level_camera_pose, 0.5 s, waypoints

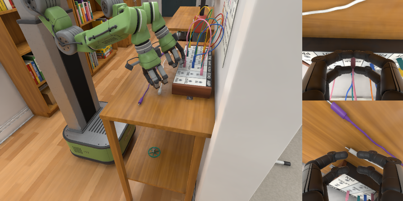R 13 384 595, 30 95 -6, -39 18 90, 16, tips 19 -16 131, 18 16 131, -18 16 130, -18 -16 131. L 121 365 731, 52 84 -15, 27 0 96, 0, tips 18 8 130, 18 -5 130, -18 -8 128, -18 11 128. Base. Camera 1183, -3 61 79, 100 4 0
R503596399530595494461518590016t500500500i500500500m500500500r500500500 L530591433552584485527500596000t500500500i500500500m500500500r500500500 B500500500

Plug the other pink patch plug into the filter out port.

R504596398530595494461518590016t500500501r500500501 L531591433550585486527500596000t500498499i500503498m500504500r500495500
